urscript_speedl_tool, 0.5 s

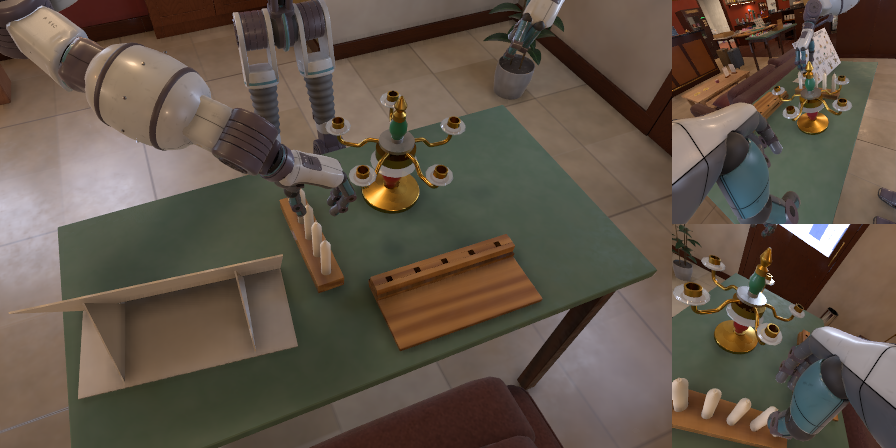R -36 761 641, 0 100 4, 98 -1 21, 43, tips 22 23 154, 34 86 155, 9 87 155. L 415 679 1071, -32 94 12, 35 0 94, 40, tips 22 -16 146, 22 -99 147, 8 -54 93. Base. Camera 941, 0 79 62, 100 0 0

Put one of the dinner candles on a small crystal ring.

speedl(in_tool([-0.009, -0.013, 0.020, 0.01, -0.06, -0.06]), a=5) # right
rq_move(185) # right
set_thumb([0.000, 0.008, -0.001]) # right
set_index([0.000, -0.005, -0.002]) # right
set_middle([0.000, -0.006, -0.001]) # right
speedl(in_tool([0.000, 0.000, 0.000, 0.00, 0.00, 0.00]), a=5) # left
rq_move(169) # left
set_thumb([0.000, 0.000, 0.000]) # left
set_index([0.000, 0.000, 0.000]) # left
set_middle([0.000, 0.000, 0.000]) # left
set_base([0.000, 0.000, 0.000])
